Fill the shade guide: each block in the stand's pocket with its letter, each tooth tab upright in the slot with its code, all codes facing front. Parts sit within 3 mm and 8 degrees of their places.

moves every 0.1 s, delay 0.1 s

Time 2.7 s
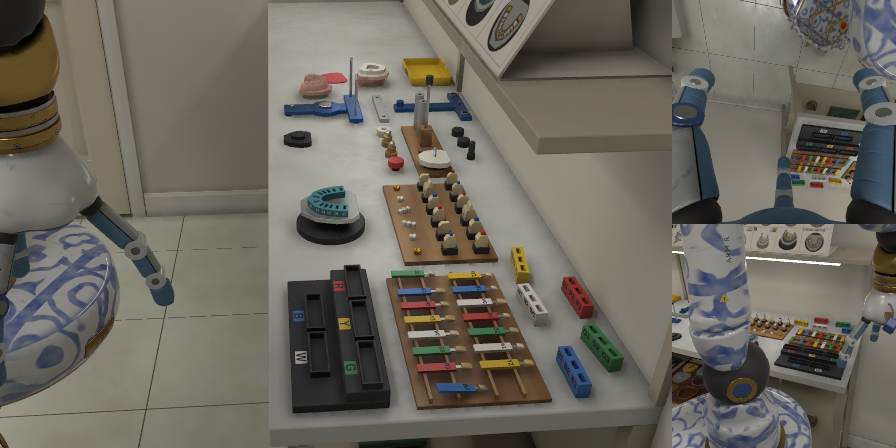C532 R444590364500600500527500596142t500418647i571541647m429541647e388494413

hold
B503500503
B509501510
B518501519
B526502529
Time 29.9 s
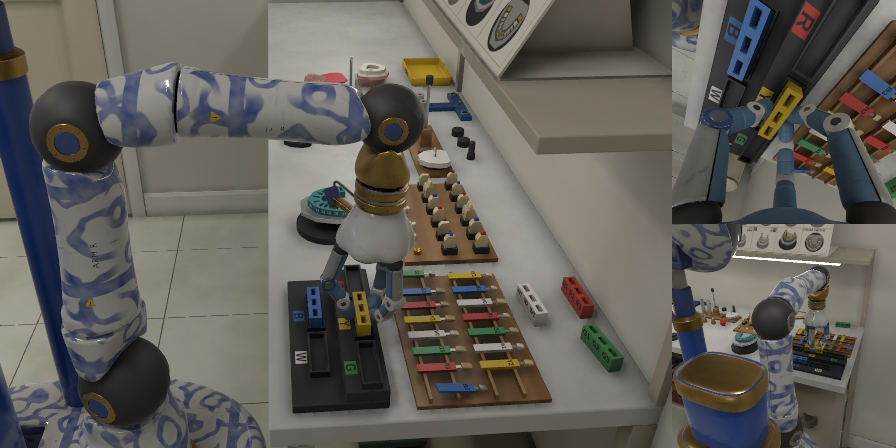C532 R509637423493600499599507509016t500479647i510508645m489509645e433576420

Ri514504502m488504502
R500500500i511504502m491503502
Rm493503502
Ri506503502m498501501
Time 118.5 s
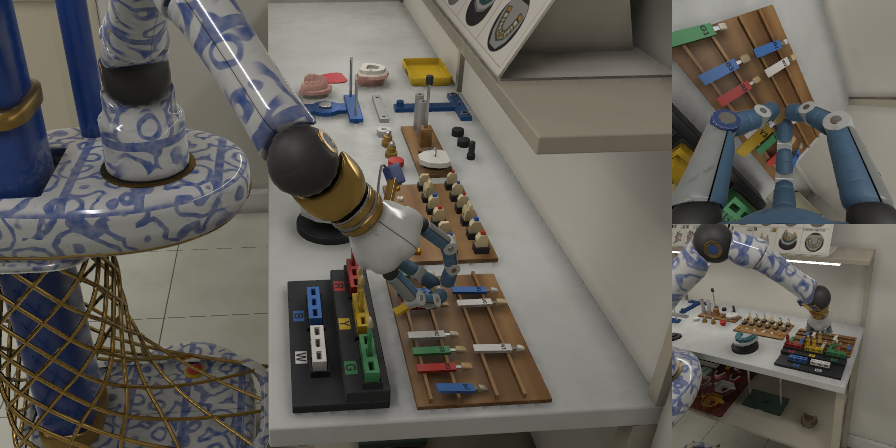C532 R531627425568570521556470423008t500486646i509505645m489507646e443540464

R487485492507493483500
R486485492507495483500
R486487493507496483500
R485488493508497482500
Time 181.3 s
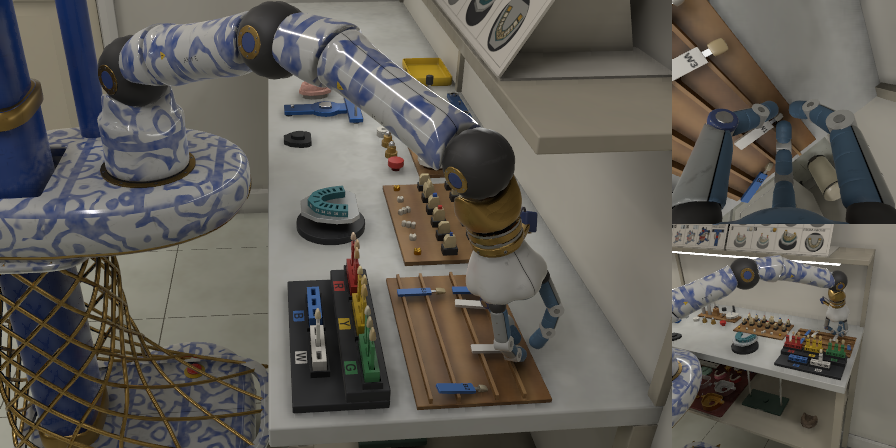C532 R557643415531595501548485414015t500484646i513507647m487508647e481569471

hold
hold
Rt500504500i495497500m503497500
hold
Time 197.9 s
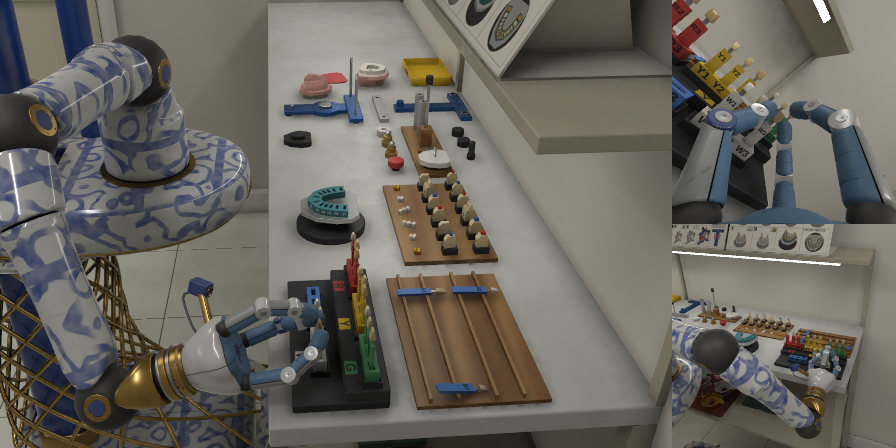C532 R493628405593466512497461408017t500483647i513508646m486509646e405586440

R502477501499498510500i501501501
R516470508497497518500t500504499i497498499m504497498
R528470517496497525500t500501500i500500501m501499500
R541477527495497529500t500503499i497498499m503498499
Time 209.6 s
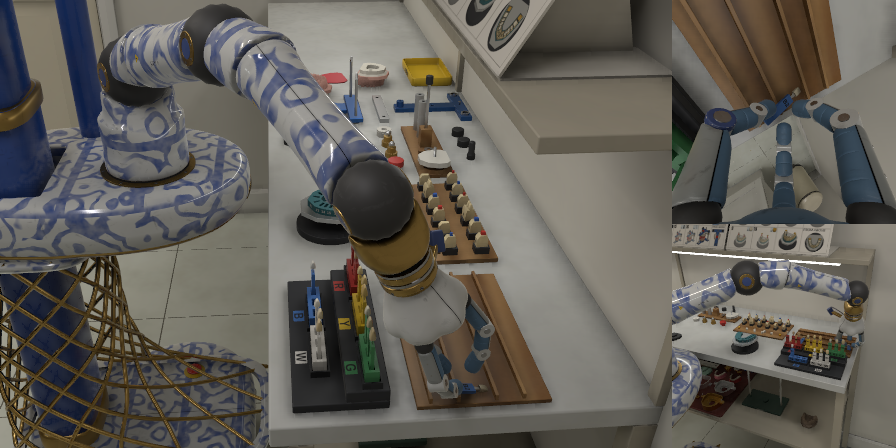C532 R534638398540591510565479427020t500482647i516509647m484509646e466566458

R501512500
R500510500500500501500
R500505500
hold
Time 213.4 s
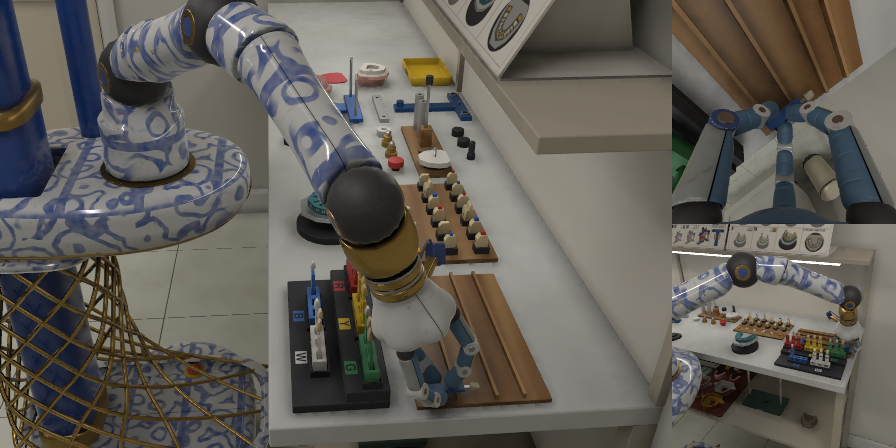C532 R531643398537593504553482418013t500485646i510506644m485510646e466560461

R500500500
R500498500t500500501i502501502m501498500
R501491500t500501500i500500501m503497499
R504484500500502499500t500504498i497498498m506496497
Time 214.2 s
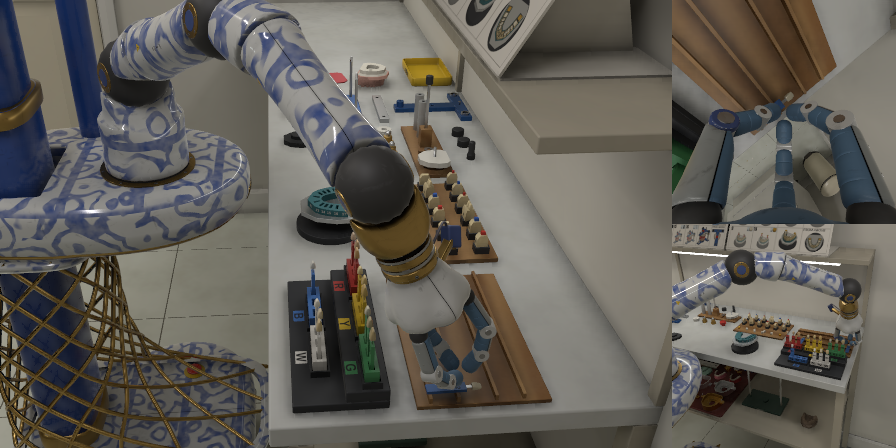C532 R538636398543590501546479414007t500488645i509505644m490506644e468559463

R509509501t500497502i504502503m497502503
R503504500m498501502
hold
hold
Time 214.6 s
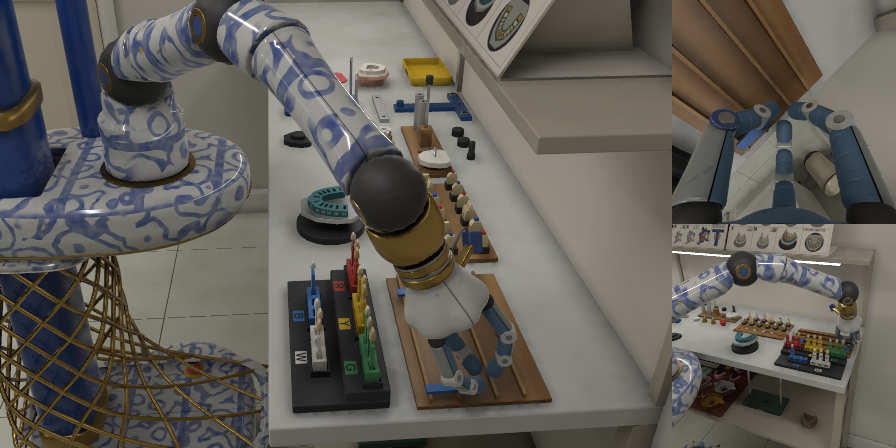C532 R542639399546589499542478412014t500485647i513507647m487508647e468560463

R501505501
R501510501500499501500
R501511501
R500508500
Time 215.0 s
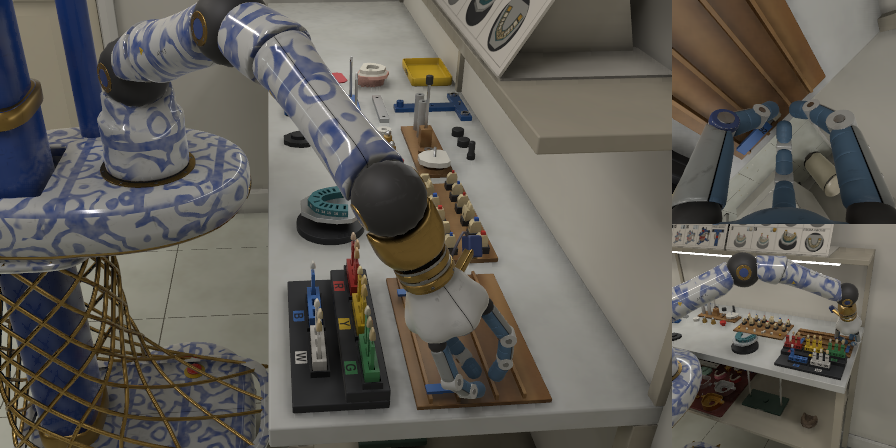C532 R542642399545589499543478412015t500485647i513508647m487508647e469562463

R500504500
hold
Rt500502500i497498500m503498500
Ri497499499m503498499
Rt500502499i496498498m504497498
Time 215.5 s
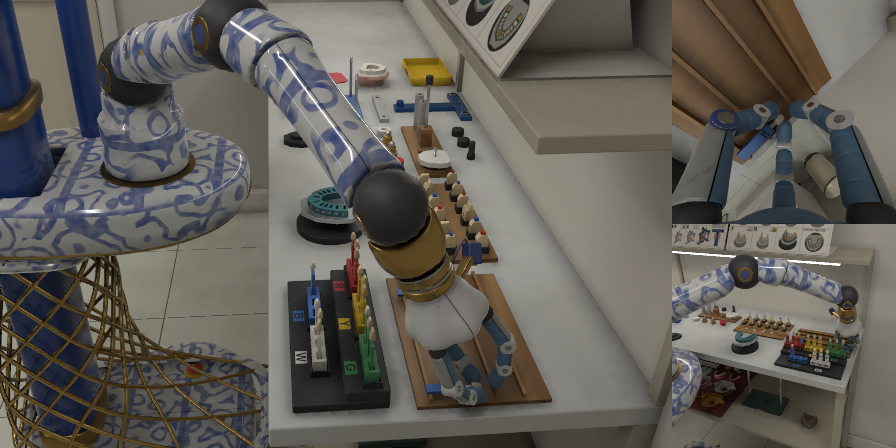C532 R542643399545589499543478412012t500487646i512507647m488507647e469563463

Rt500502499i496498498m503498498
hold
hold
R498493501500499499500
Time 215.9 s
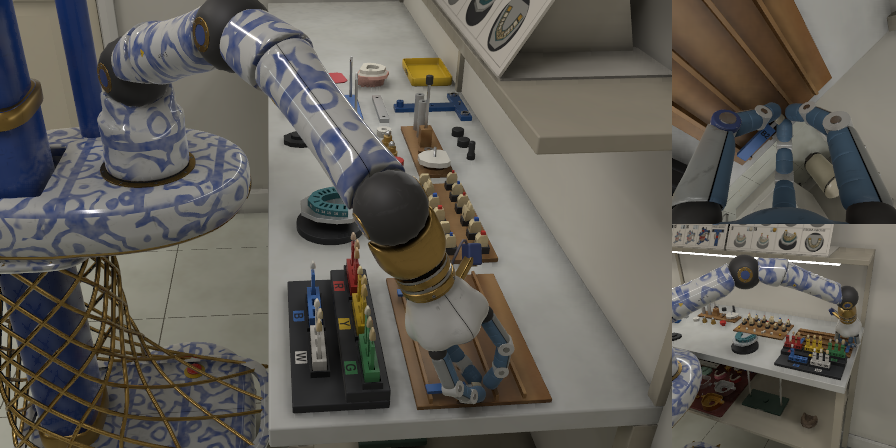C532 R542643399545589499543478412007t500488646i508505645m490507646e469563463

R496486503500497497500
R492480506501495494500
R489478509502493491500m501498500
R486474514503490487500
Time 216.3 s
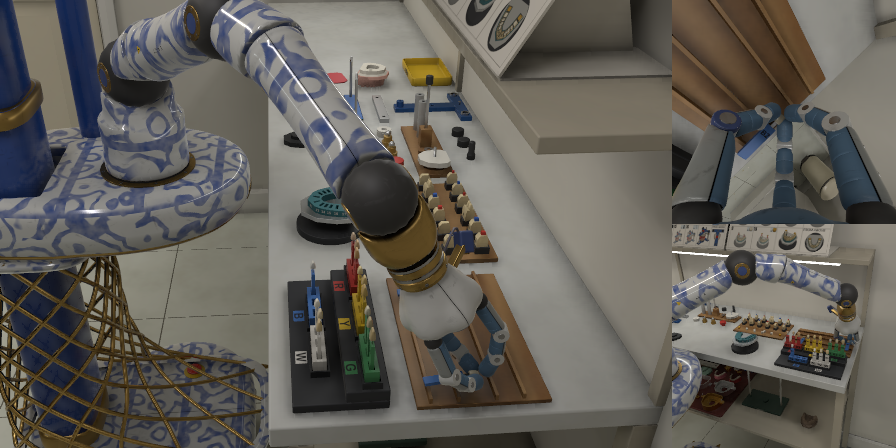C532 R540637401550586502546476414007t500488646i508505645m490507646e463555462

R485470517504489485500i501500500
R484469518506489484500
R484470518507489484500
R482472517507490483500
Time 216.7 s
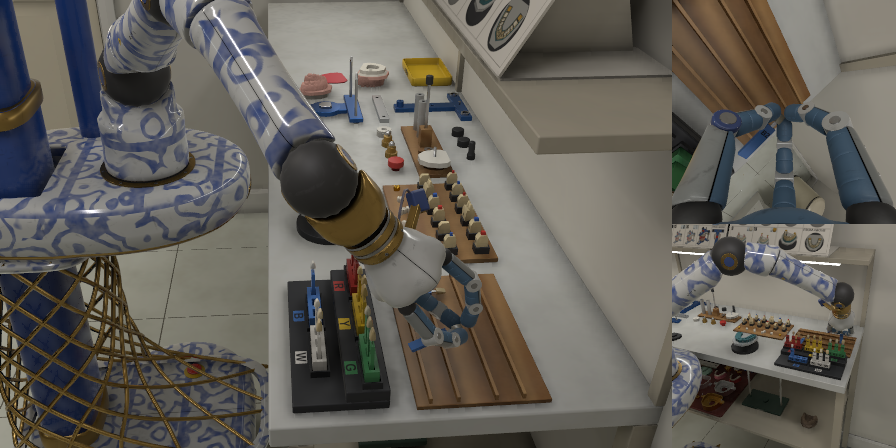C532 R534625408566573515552470420007t500488646i508505645m489507647e449547461

R481474515507492483500
R479477511508493482500
R478479508508494482500
R475483505508496482500
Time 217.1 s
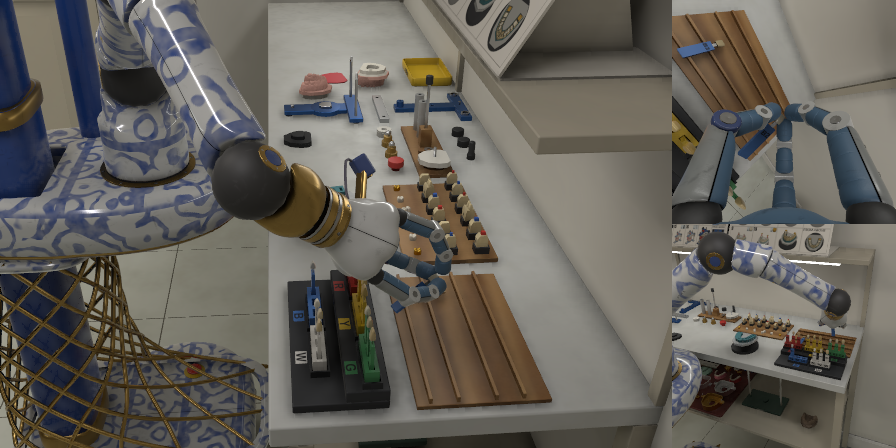C532 R526613414580553529552464423007t500488646i509505645m489507647e436544458

R474487503508497481500
R473491502509499481500
R473496503509501481500
R473499505508503481500
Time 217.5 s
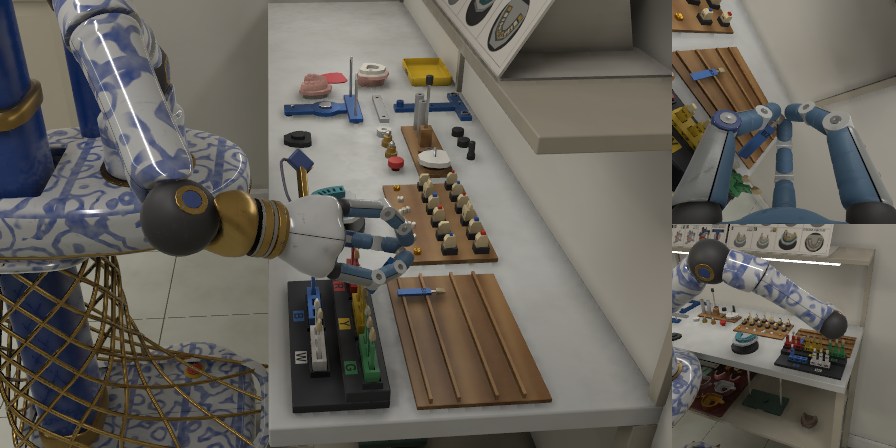C532 R516608416590527535543459420007t500488646i509505645m489507647e424548453

R474503507507504482500
R476506510507505482500
R478509514507507482500
R479512516506508483500e478517492
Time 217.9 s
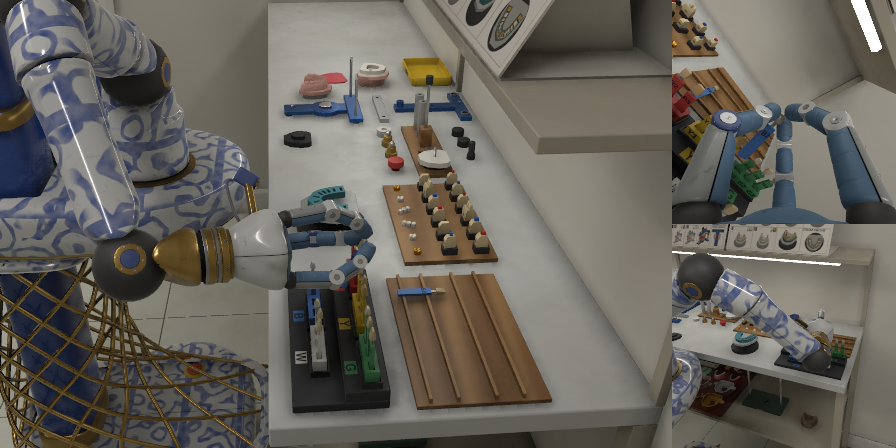C532 R505608419596499529526458413007t500488646i509505645m489507647e412553450

R481513518505508483500e479521491
R483517519504509484500
R484519518504510484500
R486519516504510485500
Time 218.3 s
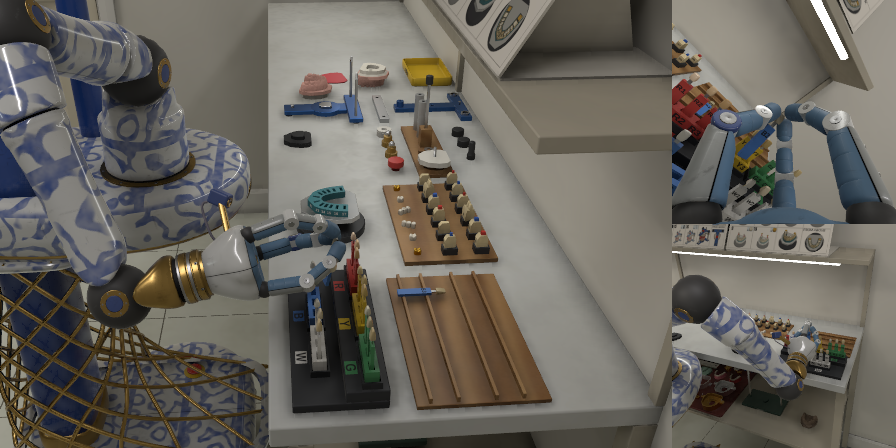C532 R497614427595474514503461408007t500488646i509505645m489507647e403564446

R488519513503509486500
R491517509502508489500
R494514506501506492500
R497507503t500501500m502497498
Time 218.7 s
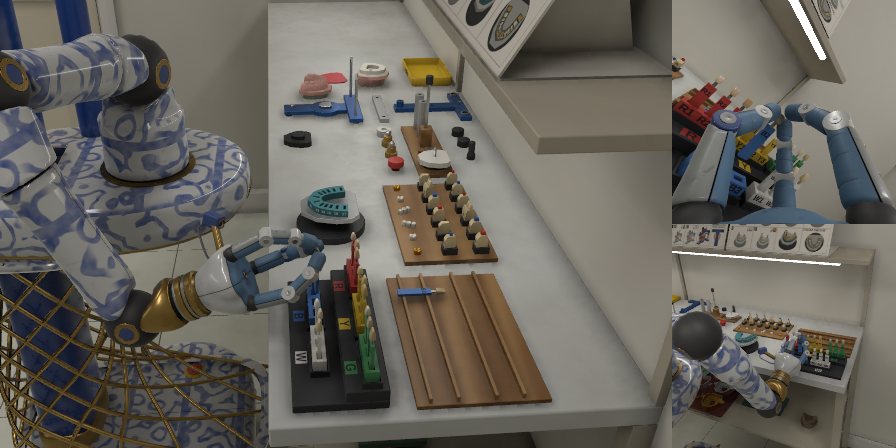C532 R492621431590456500484466407007t500488646i509505645m489507647e398579443

R499502501
hold
hold
R500502500500498500500t500502499m500498500
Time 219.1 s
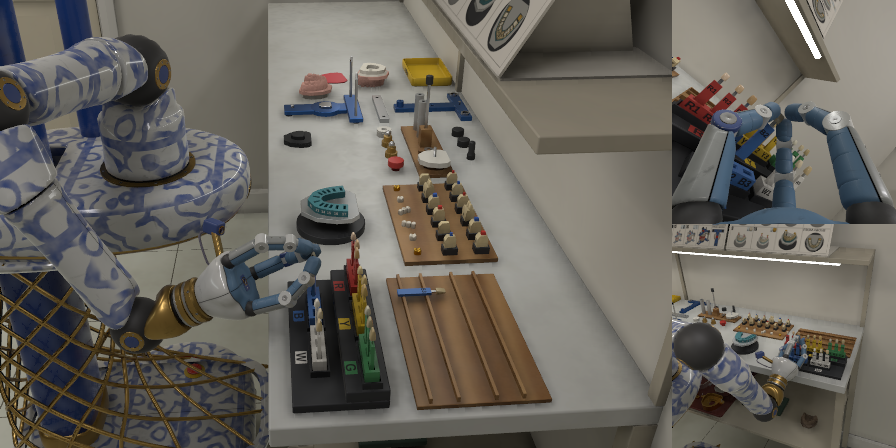C532 R492622431589455499482466408007t500487647i509505645m490506646e398580443

R500503499500496500500
R500504499501495500500
R500504499501496500500
R500503499
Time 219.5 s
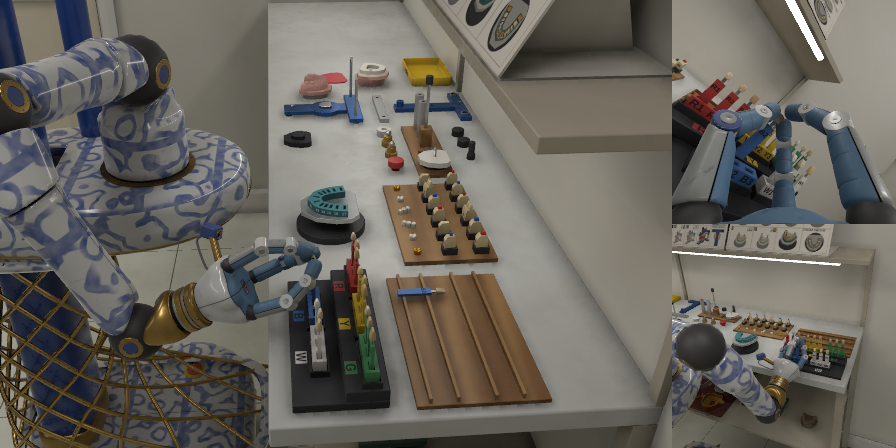C532 R492624431589454504487467407008t500487646i509505645m489506646e399581442

R500502500500499500500
R500502500
R500502500
R500503500
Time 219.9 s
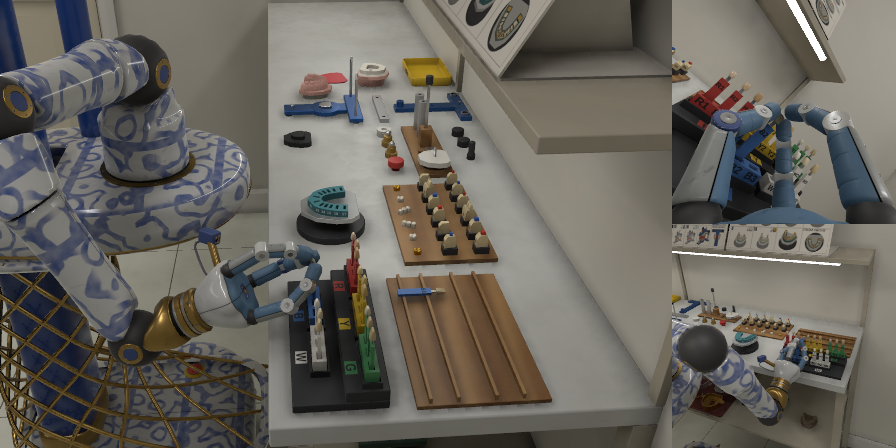C532 R492625431589454505488467406008t500487646i509505645m489506647e399582442

R500503500
hold
hold
Rm502499499
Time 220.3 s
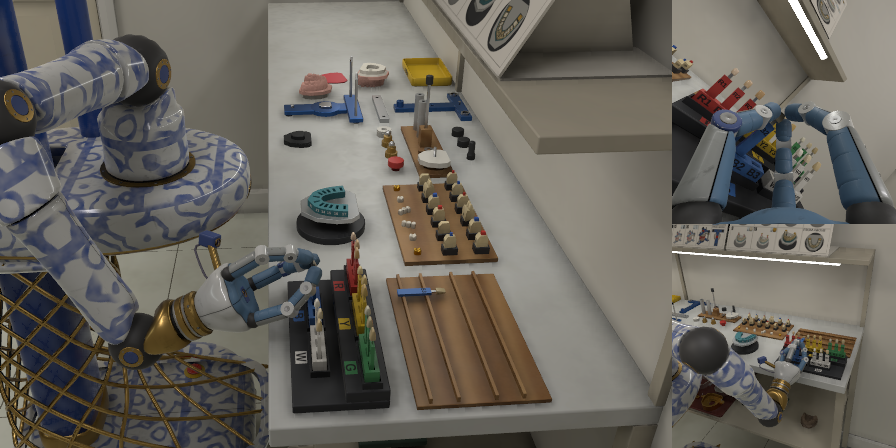C532 R492626431589454505488467406007t500487646i509505645m489506647e400583442

hold
R500499500
R500494500
R500490500
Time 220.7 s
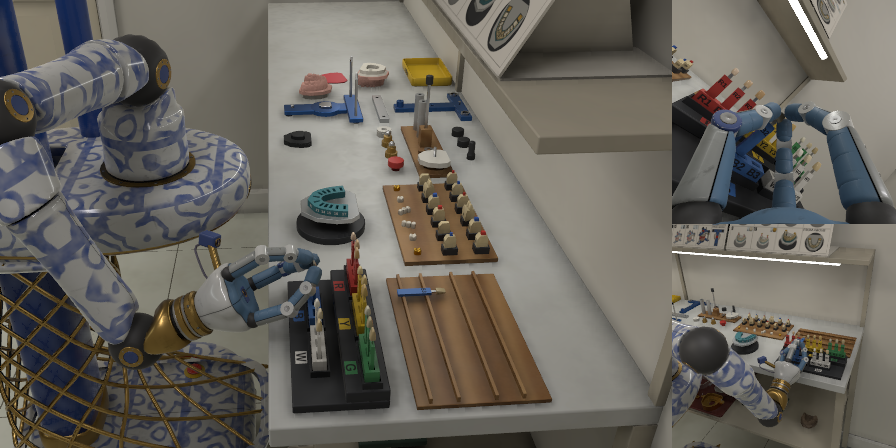C532 R492625431589454505488467406007t500488646i509505645m489507646e399582442

R500492500
hold
hold
hold
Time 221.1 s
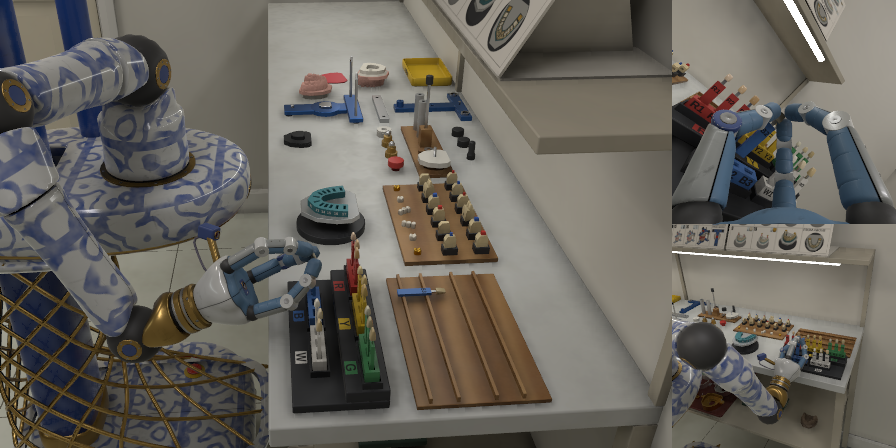C532 R492623431589454505488467406007t500488646i509505645m489507646e399580442

R500501500498499500500
R500502500497498500500
R500503500497497500500
R500503500497497500500
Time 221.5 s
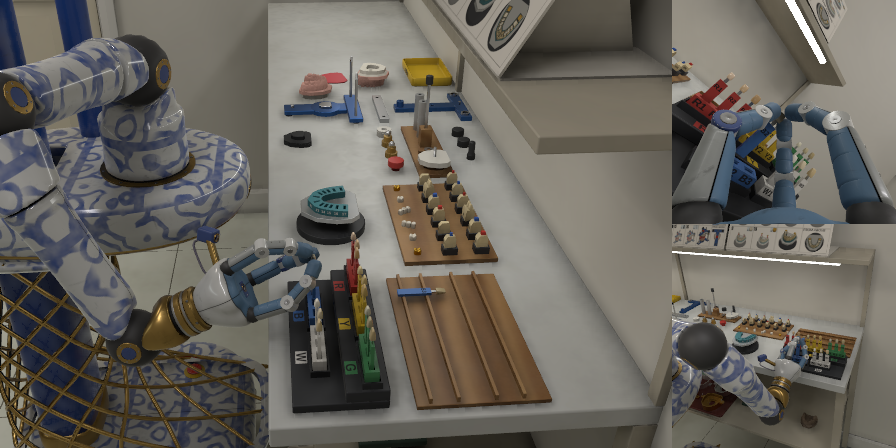C532 R491624431589455509491464407007t500488646i509505645m489507646e400581442

R500503499498498500500
R500503499
R500503500
R500502501
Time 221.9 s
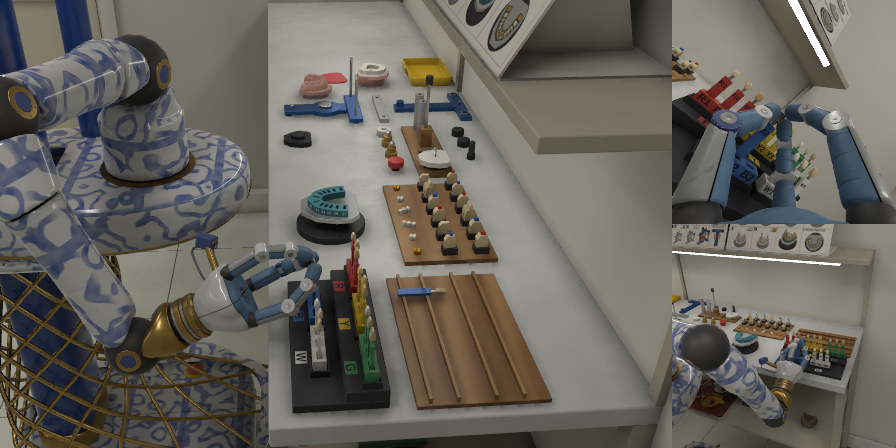C532 R491625431588455511492462408007t500488646i509505645m489507646e401582441

R500502500
R500502500
R500502500
hold
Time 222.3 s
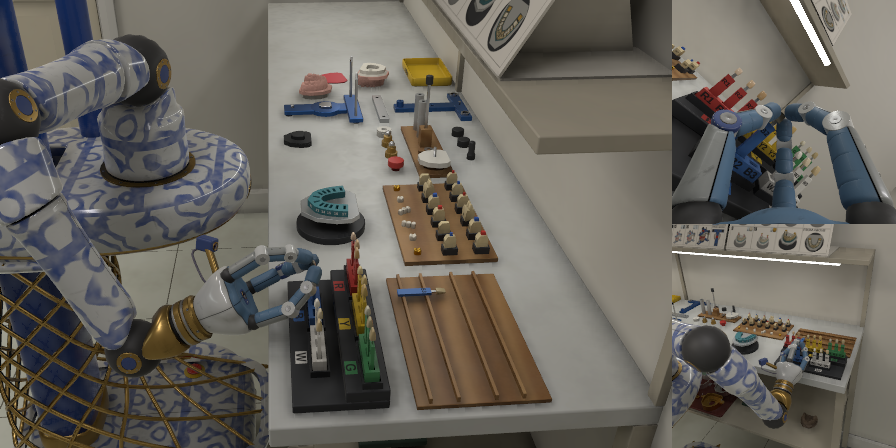C532 R491626431588455511492462408007t500488646i509505645m489507646e401583441

hold
hold
R500504500m501499499
R500507500t500501500m501500500
R500507500t500499500i501501500m499501500
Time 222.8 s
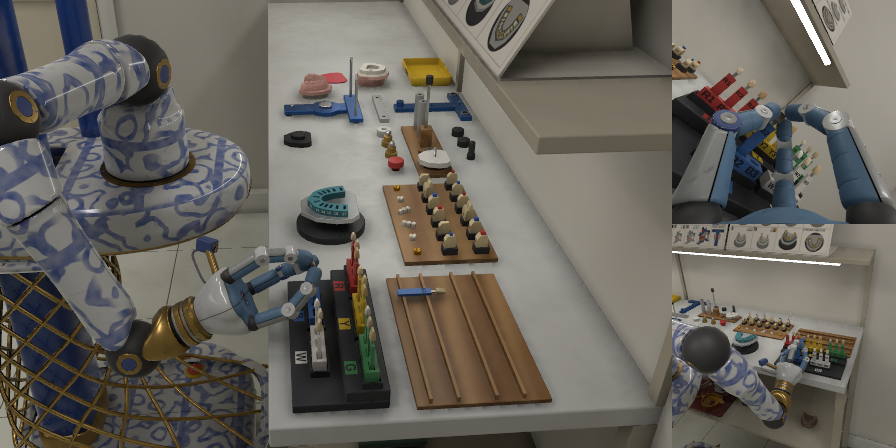C532 R491627431589455511492462408007t500488646i509505645m489507646e401584441

R500504500t500498500i502501500m498501500
R500502499
hold
Rt500499500i502501501m499500500
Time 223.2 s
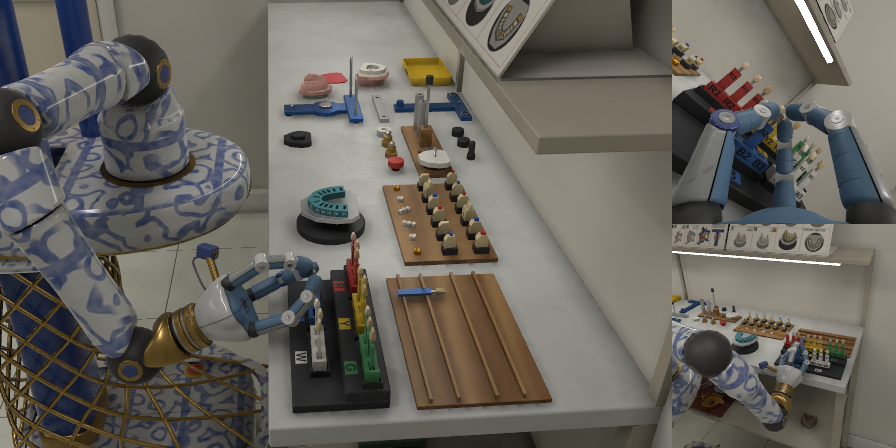C532 R491629430588455511492462408011t500486646i510506645m488508646e401586441

Ri502502501
Rt500497500i504503501m498501500
Rm498501500
Ri503501501
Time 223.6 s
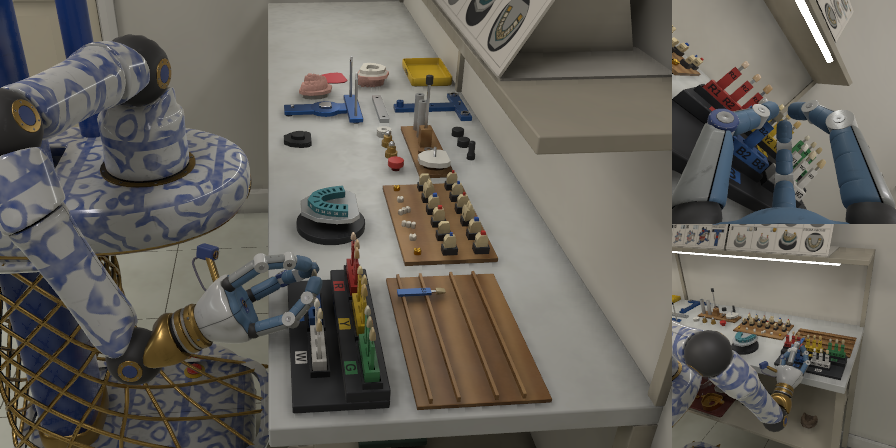C532 R491629430589455511492462408015t500484646i513508646m487508646e401586441

hold
hold
hold
R496500500
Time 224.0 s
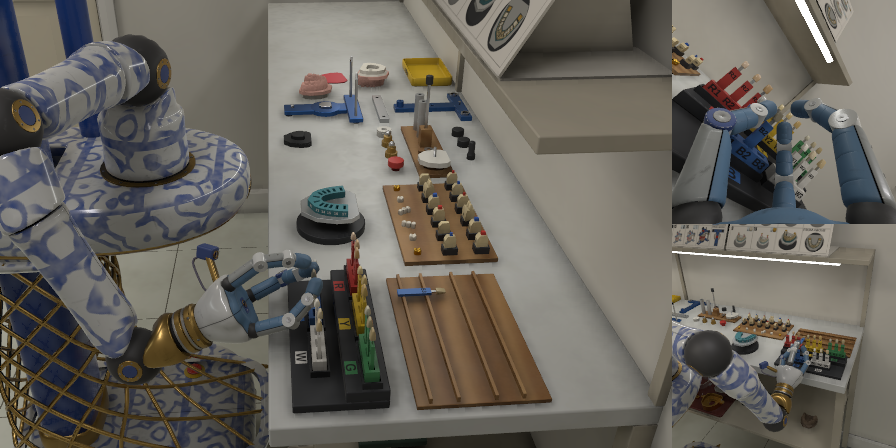C532 R491629430589455511492462408018t500483646i515508647m485509646e401586441

R492498499499500501500
R494488499499499505500
R500478500498498510500t500502500i498499500m501499500
R510473505497497518500t500502499i496498498m503498498
